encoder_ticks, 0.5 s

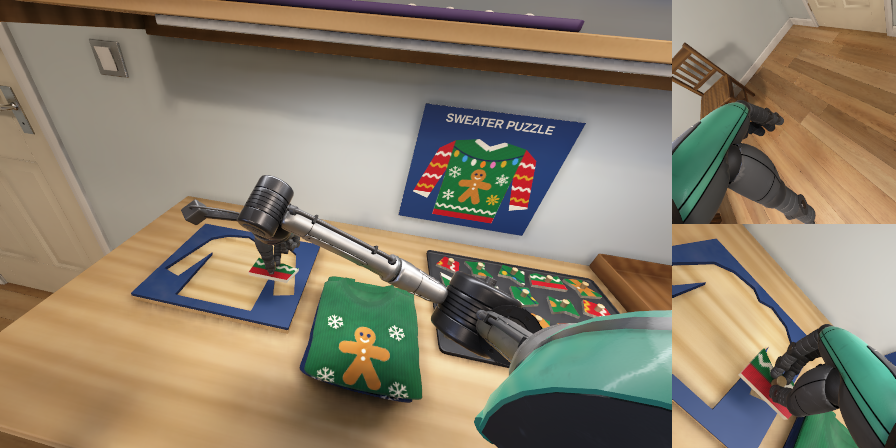R joints 52 38 -41 112 22 -105 69, 541 -202 110, 0 0 -100, 86 -51 0, 6, tips 16 36 125, 24 57 126, 7 57 126, -10 41 62, -21 40 56. L joints -16 36 65 132 54 -99 8, 301 520 166, 1 -1 -100, -91 -41 0, 96, tips 15 12 123, 21 -106 124, 4 -106 125, -13 -107 122, -28 -104 102. Torso joints 225. Base. Head -34 27. Camera 142 -51 494, 66 -50 -56, -55 -83 8
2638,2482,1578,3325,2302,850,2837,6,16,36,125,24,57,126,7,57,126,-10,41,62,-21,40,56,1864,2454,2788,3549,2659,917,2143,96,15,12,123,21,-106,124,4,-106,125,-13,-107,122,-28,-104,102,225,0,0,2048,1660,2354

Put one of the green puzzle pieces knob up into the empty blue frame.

2787,2214,1463,2978,2210,910,2871,0,16,40,124,23,55,125,7,55,125,-10,41,62,-21,40,56,1864,2453,2789,3551,2660,917,2143,96,15,12,123,21,-106,124,4,-106,125,-13,-107,122,-28,-104,102,225,0,0,2048,1660,2354
